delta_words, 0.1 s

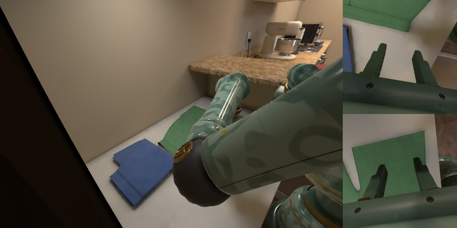R 499 391 621, 14 94 30, 72 11 -68, 46. L 162 381 411, -1 100 -1, 71 0 -70, 46. Base. Camera 591, -3 52 86, 100 6 0

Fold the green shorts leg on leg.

R down 20 near 1 tipaway 0 L down 21 near 1 tipaway 0
